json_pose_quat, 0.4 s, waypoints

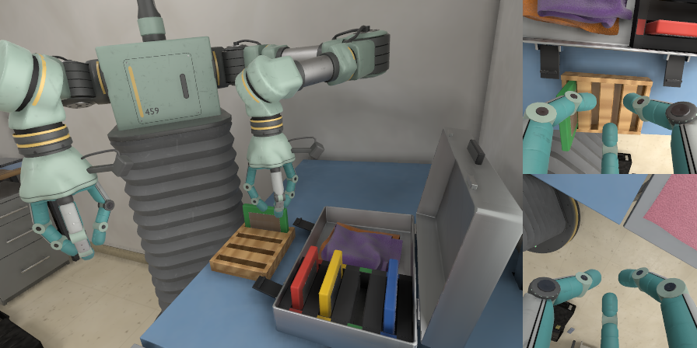R 493 -155 976, -1 0 -100, 73 -68 -1, 22, tips 0 -19 146, 16 10 147, -17 9 147. L 425 170 929, 2 0 -100, 99 -12 2, 34, tips 0 25 146, 22 -13 146, -22 -13 147. Base. Camera 943 16 1204, -91 23 -35, 29 95 -11
{"right": {"position": [0.493, -0.155, 0.976], "rotation": [0.004, -0.917, -0.398, 0.004], "gripper": 0.022, "thumb": [0.000, -0.019, 0.146], "index": [0.016, 0.010, 0.147], "middle": [-0.017, 0.009, 0.147]}, "left": {"position": [0.425, 0.170, 0.929], "rotation": [0.007, 0.748, 0.663, 0.006], "gripper": 0.034, "thumb": [0.000, 0.025, 0.146], "index": [0.022, -0.013, 0.146], "middle": [-0.022, -0.013, 0.147]}, "base": [0.000, 0.000, 0.000]}

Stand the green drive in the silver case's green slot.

{"right": {"rotation": [0.002, -0.784, -0.621, 0.006], "thumb": [0.000, -0.020, 0.147], "index": [0.017, 0.010, 0.147], "middle": [-0.017, 0.010, 0.147]}, "left": {"position": [0.337, 0.172, 0.922], "rotation": [0.002, 0.901, 0.435, 0.001], "index": [0.021, -0.012, 0.146], "middle": [-0.021, -0.012, 0.147]}}
